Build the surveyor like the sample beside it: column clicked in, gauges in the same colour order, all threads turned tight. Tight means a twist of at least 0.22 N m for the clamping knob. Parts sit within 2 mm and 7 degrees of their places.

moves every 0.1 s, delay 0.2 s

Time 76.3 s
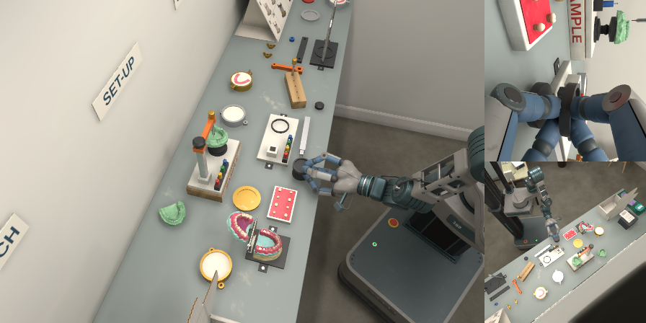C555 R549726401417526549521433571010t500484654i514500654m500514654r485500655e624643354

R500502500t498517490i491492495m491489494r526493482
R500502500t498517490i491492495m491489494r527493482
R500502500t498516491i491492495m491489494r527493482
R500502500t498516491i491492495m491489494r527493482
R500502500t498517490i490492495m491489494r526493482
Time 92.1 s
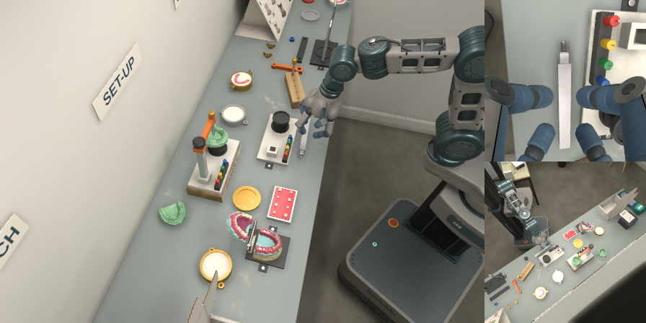C555 R552718434480598505449485585040t500470657i529500657m500529657r471500657e631630413

R498522498501500508500i501500500
R499519499501500504500
R499519499
R499513500
Rt500503500i497500500m500497500r503500500
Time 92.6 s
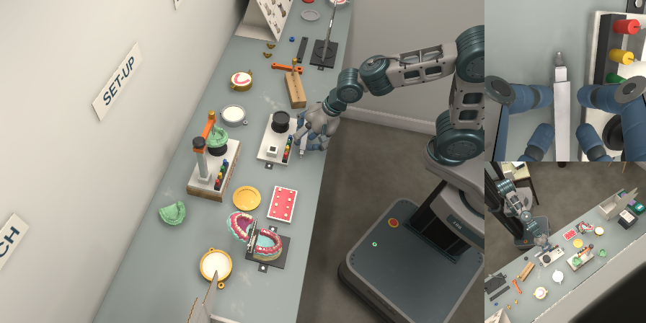C555 R550731433469595508451477584040t500470657i530500657m500530657r471500657e629630413

Rt500509500i491500500m500491500r508500500
Rt500503499i494500498m500494498r506500498
Rt500506497i488500495m500489495r512500495
Rt500507496i487500494m500487494r514500494
R500500499t500506498i491500496m500491496r510500496
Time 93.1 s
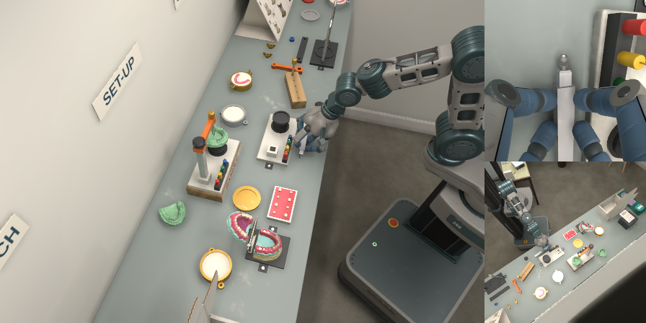C555 R550732433469595508451477584027t500476656i523500656m500522656r477500656e629630413

R500501499t500502500i495500499m500495499r506500498
Rt500502500i494500498m500494498r508500497
Rt500503499i493500497m500493497r509500496
Ri492500496m500492496r510500495
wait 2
R504501498
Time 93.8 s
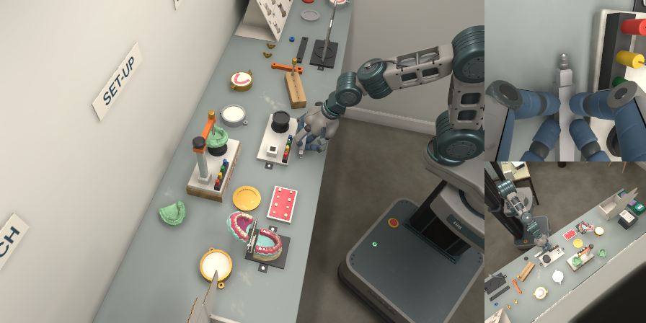C555 R550731433468595508451477584020t500480655i519500655m500519655r480500655e629630413

R510502497
R513502496
R514501497t500503498
R509501498t500501499i496500497m500495497r505500497
Rt500494501i504500500m500504500r496500500
Rt500489502i512500502m500512502r489500502
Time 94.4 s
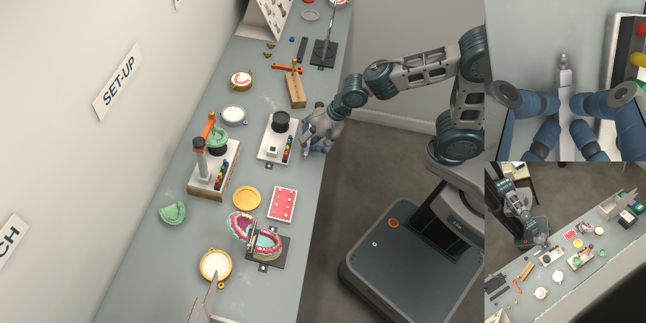C555 R555731431468594508451477584020t500480655i519500655m500519655r480500655e634629412

Rt500488503i514500503m500513503r487500503
Rt500493502i513500503m500513503
R500500500i505500502m500505502r495500501
Ri501500501m500501501
Rt500498500
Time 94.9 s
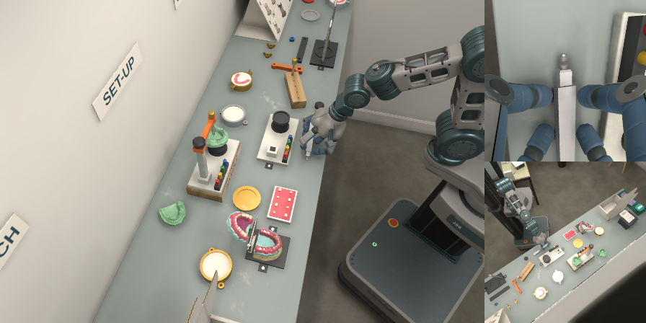C555 R555732431469595508451477584045t500469657i533500657m500533657r469500657e633629412

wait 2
R499501500499500497500t500498501r498500501
R498501500498500492500
R497502500498499488500
R497502499498499487500
R497501499498500489500
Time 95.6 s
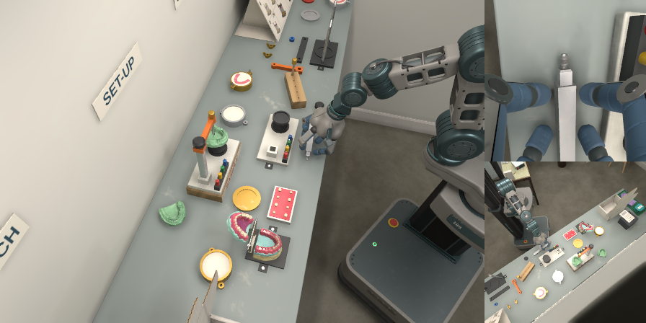C555 R555732431476597506449483585046t500467658i533500658m500532658r467500658e628630413

R498500500498500491500t500506500i493500500m500493500r506500500
R499501500t500513500i487500500m500487500r513500500
Rt500513500i487500500m500487500r513500500
R500501500500500500500t500505498i492500497m500492497r508500497
Rt500514490i476500485m500475484r524500485
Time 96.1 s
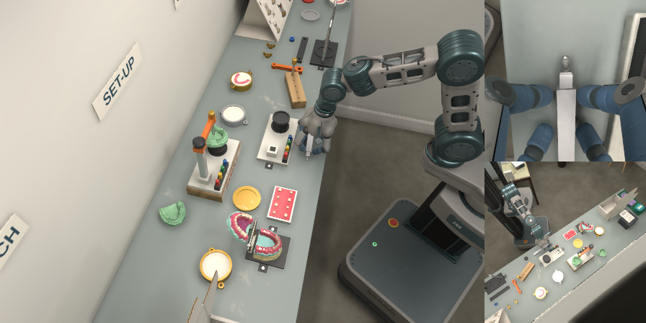C555 R554733431491600502447493584031t500475658i525500658m500525658r474500658e621633413

Rt500526482i461500470m500459469r539500471
Rt500531478i456500463m500455462r544500463
R500499500t500531479i456500462m500454461r545500462
Rt500531479i455500462m500454460r546500461
Ri455500460m500453458r546500459
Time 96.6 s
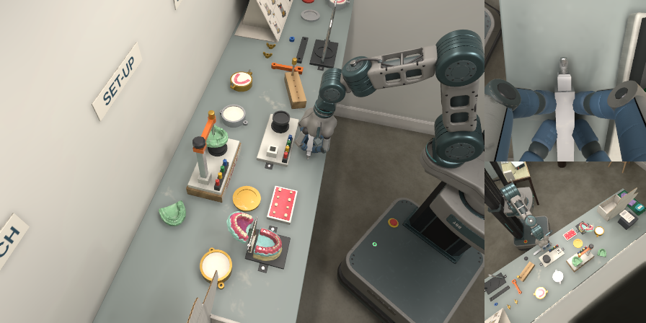C555 R554733431492600502447493584023t500478655i520500656m500521656r479500656e621633413

Rt500532478i454500459m500453457r547500458
Rt500532477i453500457m500452455r547500457
Rt500533477r548500456
R500497500t500533476i452500456m500451454r548500455
R500487500
R500475500
R499468499501502501500e514495498
R498465499501506504500
R495457498501513510500
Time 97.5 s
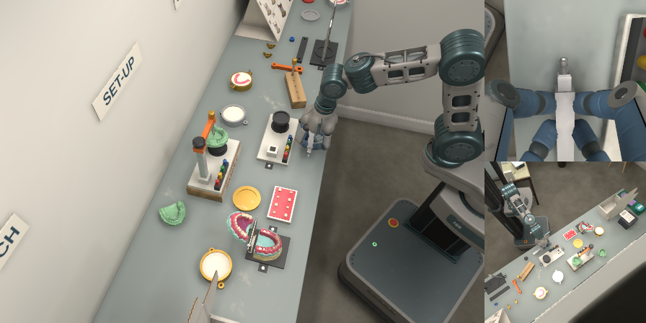C555 R554726431491600502447493585023t500479655i520500656m500521656r479500656e625631413

R493448497501520515500
R491443496501523518500
R491441497500523520500
R490441497498523521500
R490441497496524522500e529500491
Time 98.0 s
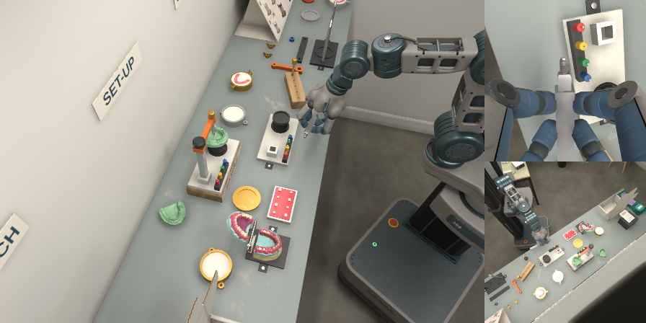C555 R550700430469595510479483596023t500479655i520500656m500521656r479500656e641627406

R489446496494524525500
R489453496492525527500
R488464496489524528500
R487475496488522529500
R487488497486520530500
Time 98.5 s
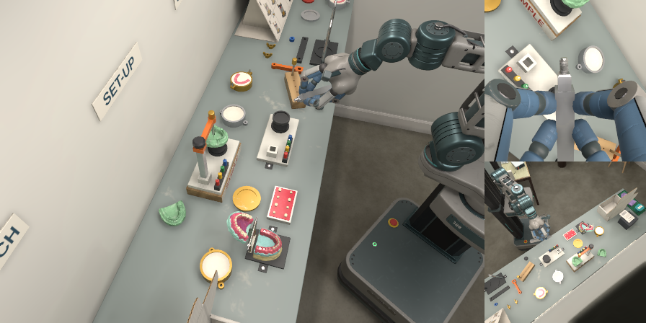C555 R543671429437575522529496596023t500479655i520500656m500521656r479500656e656628402

R488498495484518531500t500533477i452500455m500451453
R488507496483516532500
R489513497482513531500
R490519497483510528500e490498497
R492523497486507523500e479495496
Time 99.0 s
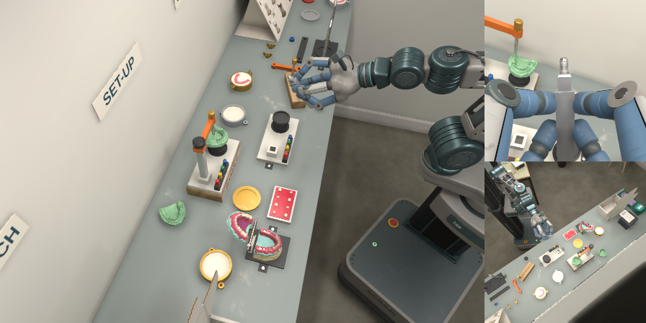C555 R536667427413539531548546575023t500479655i520500655m500521656r479500656e662630398

R495526498492503514500e475494496
R497528499e474494506
R498530500e470495518
R498530500e467497519
R499526499e469500510
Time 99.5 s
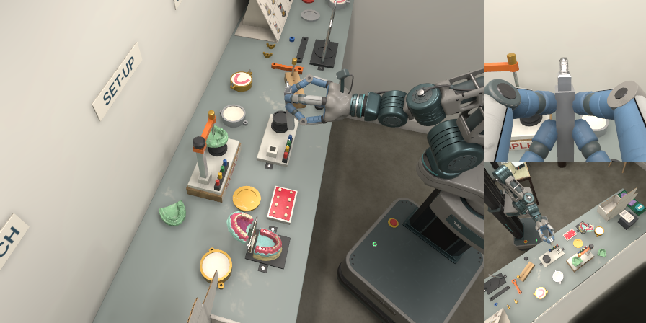C555 R533680426408519534537570562023t500479655i520500655m500521656r479500656e649627401

R500515499e482501503
hold
hold
R499500500t500532478i452499455r548499455
R495504498501500503500
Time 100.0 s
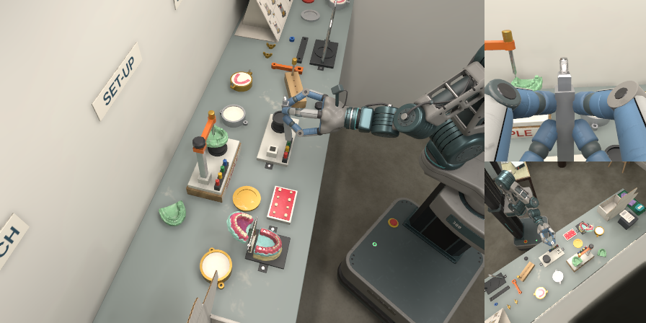C555 R532689426408519534537569562023t500479655i520500655m500521656r479500656e641627404

R495504497
hold
R501498500500500501500
hold
R499500499
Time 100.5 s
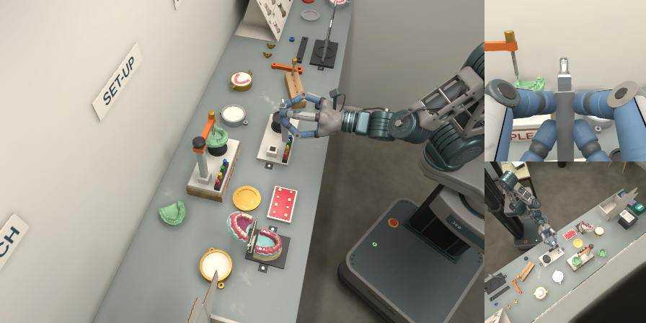C555 R531690425407516534535570562023t500479655i520500655m500520656r479500656e636628401

R499499500
R499491501
R498483501
R498475501
R497472501
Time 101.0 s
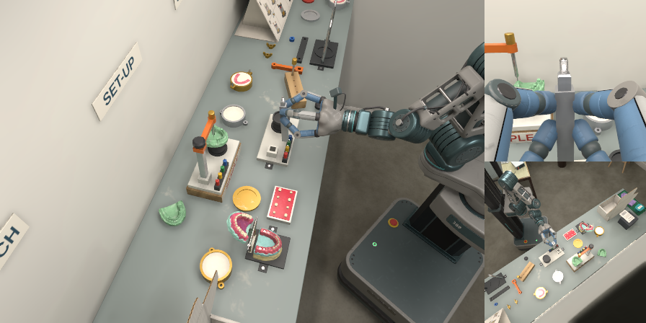C555 R530687425407516534535570563023t500479655i520500655m500520656r479500656e639627403

R497474500
R498479500
R499488500
hold
hold
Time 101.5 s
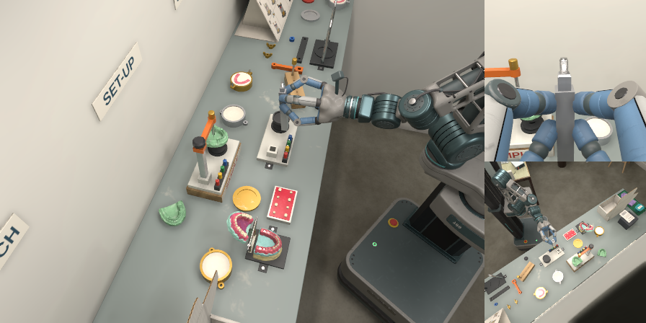C555 R529675426407516534535570562023t500479655i520500655m500520656r479500656e648627406

hold
hold
hold
R500500500
hold
R500500500t500532479i452499455m500451452r548499454
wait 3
R500501499
R498502498
R496502498
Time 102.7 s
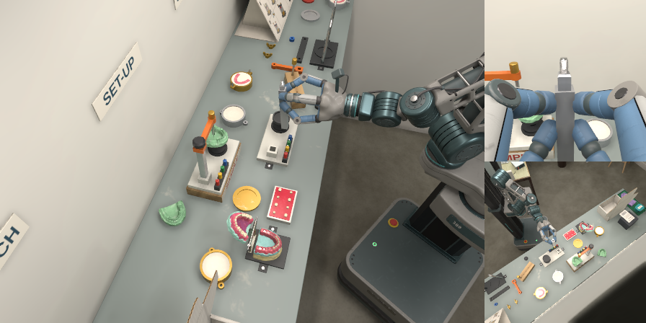C555 R529675426407516533535570562023t500479655i520500655m500520656r479500656e648627406

R495503497500499500500
R494504496i452499455r548499454
R493505495500499500500t500531479i452499455r548499454e491500492
R491506493500498500500i452499455r548499455e491500488
R490507491500498500500i452499455r548499455e490500488
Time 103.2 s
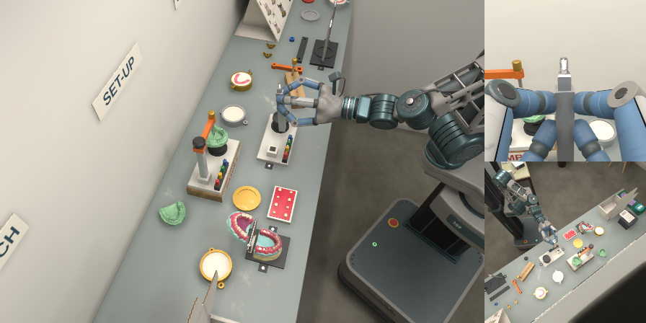C555 R526677424407516532534570563023t500479655i520500655m500520656r479500656e644627404

R490507490500497500500i452499455r548499455e489500488
R490507489500496500500i452499455r548499455e490500487
R489507487500496499500i452499455r548499455e490500487
R489507484500495499500i452499455r548499455e490501487
R489507482500494500500i452499455r548499455e490501486
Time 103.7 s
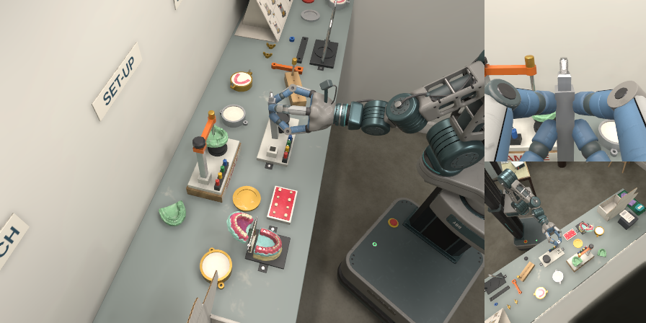C555 R521681419405516527531570565023t500479655i520500655m500520656r479500656e638627397

R490506480500493500500i452499454r548499454e491500486
R491504478500492500500i452499454r548499454e492500487
R492502476500490500500t500531480i452499455r548499454e493500488
R493502476499490499500i452499455r548499454e493501489
R495500477499490499500i452499455r548499454e494501489
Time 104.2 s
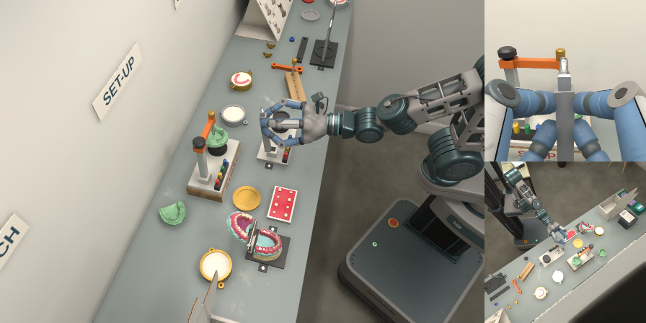C555 R515684408403517515523570568023t500478655i520500655m500520656r479500656e633627390

R498498481500491500500i452499455r548499454e494501489
R499496488500494500500i452498455r549498454e494501488
R499496495i452498455r549498454e495501487
R500496502500501500500i452498455r549498454e496501485
R502496509500504500500i452498455r549498454e498501484
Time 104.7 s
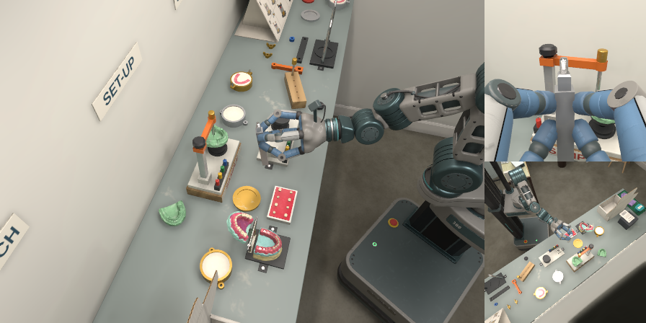C555 R513684398402518501514570570023t500478655i520500655m500520656r479500656e630628383

R504497513500506500500i452498455r549498454e499501484
R506496517500507500500i452498455r549498454e501501485
R507497518500507500500i452498455r549498454e502502485
R509497519500507500500i452498455r549498454e504502486
R511496519500507500500i452498455r549498454e506501486
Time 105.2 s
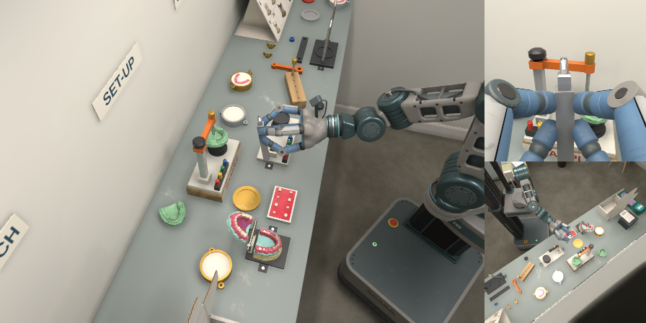C555 R515682404402518509519570569023t500478655i520500655m500520656r479500656e630628375

R513496519499507499500i452498455r549498454e507501487
R514495519500507500500i452498455r549498454e508501488
R515496518500507500500i452498454m500451451r549498454e508501490
R516496518500507500500i452498454r549498454e509500491
R516496517500506500500i452498454r549498453e509500492
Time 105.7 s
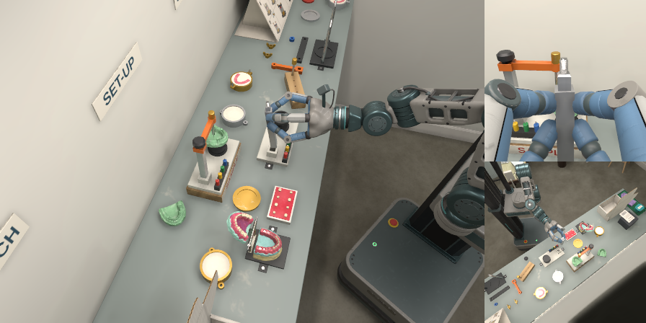C555 R521680414404519521528570566023t500478655i520500655m500520656r479500656e633629369

R515496516500505500500i452498454r549498453e508501494
R514497513500505500500i452498454r549498453e507501494
R512497512500504500500i452498454r549498453e507500495
R511497510500503500500i452498454r549498453e507500496
R509498508500503499500i452498454r549498453
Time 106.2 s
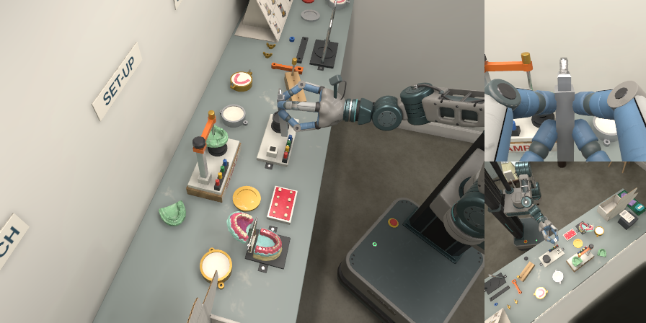C555 R529678423407519530534570562023t500478655i520500655m500520656r479500656e637630366

R506499505i452498454r549498453
R503499502500501500500i452498454r549498453
Ri452498454r549498453
Ri452498454r549498453
R500500500i452498454r549498453
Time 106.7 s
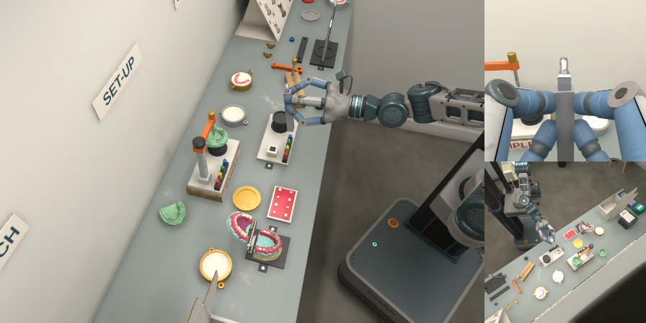C555 R533677426408519533537570561023t500478655i520500655m500520656r479500656e639630365

Ri452498454r549498453
R500502500i452498454r549498453
R500512500i452498454r549498453
R500522500i452498454r549498453
R500526501i452498454r549498453
R500523500i452498454r549498453
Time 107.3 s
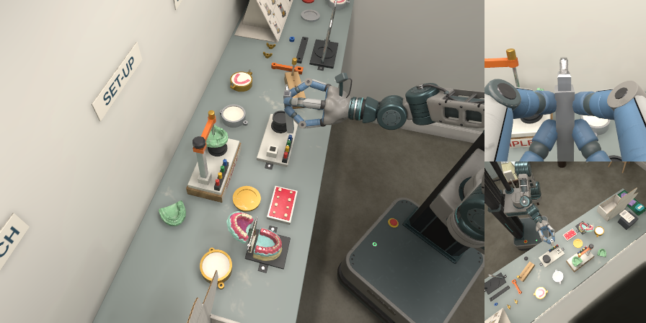C555 R533682426408519533537570561023t500478655i520500655m500520656r479500656e637630367

R500514500i452498454r549498453
Ri452498454r549498453
Ri452498454r549498453
Ri452498454r549498453
Ri452498454r549498453
Ri452498454r549498453
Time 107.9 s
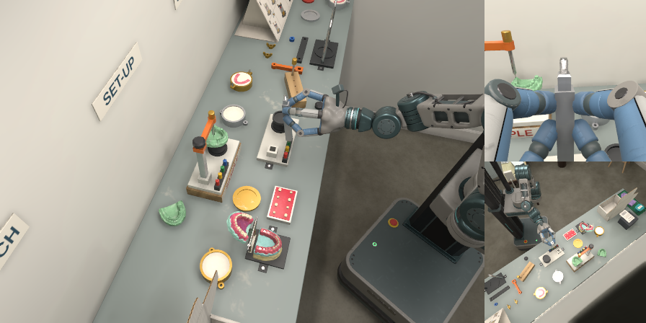C555 R533689426408519533537570561023t500478655i520500655m500520656r479500656e635632371

R497502497500500502500i452498454r549498453
R491507494502500506500i452498454r549498453
R486512491503499510500i452498454r549498453
R485514490504499512500i452498454r549498453
R489514492504500510500i452498454r549498453
R493514494502500506500t500531481i452498454r549498453
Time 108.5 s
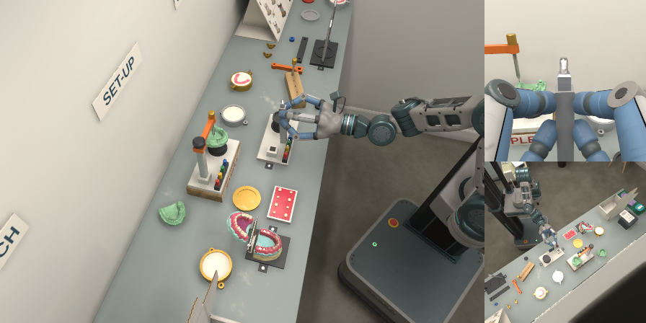C555 R528692424406509533529572563023t500478655i520500655m500520656r479500656e628637377

R497511498i452498454r549498453
R499508499i452498454r549498453
R500505499t500531480i452498454r549498453
R500504500i452498454r549498453
R500504500i452498454r549498453
